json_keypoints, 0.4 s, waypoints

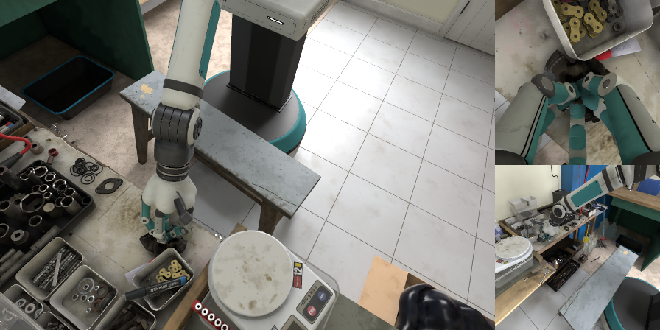R 806 238 657, 47 14 -87, 3 -99 -15, 3, tips 0 -7 142, 10 -5 144, 7 8 144, -6 9 144, -9 -5 144. Camera 924 451 1259, -51 -22 -83, -52 85 9
{"arm": {"points": [749.2, 221.0, 761.8, 805.4, 249.7, 659.1, 806.0, 226.8, 655.6], "thumb": [0.0, -7.3, 142.1], "index": [9.5, -5.3, 143.9], "middle": [7.3, 7.8, 144.0], "ring": [-6.2, 8.8, 144.2], "little": [-9.4, -5.1, 144.2]}}

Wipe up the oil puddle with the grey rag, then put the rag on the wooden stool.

{"arm": {"points": [740.1, 241.3, 762.0, 794.8, 281.4, 660.8, 797.4, 239.7, 654.5], "thumb": [0.0, 11.5, 127.0], "index": [-21.1, 6.6, 116.1], "middle": [-13.5, -18.7, 115.3], "ring": [13.4, -18.7, 115.6], "little": [22.2, 7.7, 115.5]}}
